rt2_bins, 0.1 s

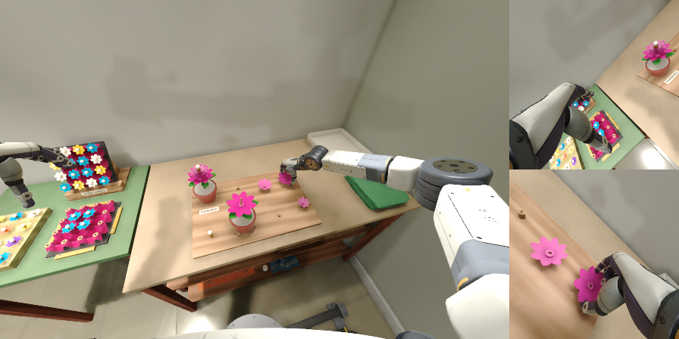R 666 -161 44, -3 5 -100, 89 46 0, 42, tips 15 7 124, 15 84 125, 6 44 71, -10 40 63, -21 39 57. L 403 477 334, 0 0 -100, -100 0 0, 96, tips 15 12 123, 21 -106 124, 4 -106 125, -13 -107 122, -28 -104 102. Base. Head -1 45. Camera 131 -1 639, 71 -1 -71, -2 -100 0

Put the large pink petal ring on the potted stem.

0 128 128 130 128 128 128 152 128 127 128 128 128 128 128 128 128 128 128 128 128 128 128 128 128 128 128 128 128 0 128 128 128 128 128 128 128 128 128 128 128 128 128 128 128 128 128 128 128 128
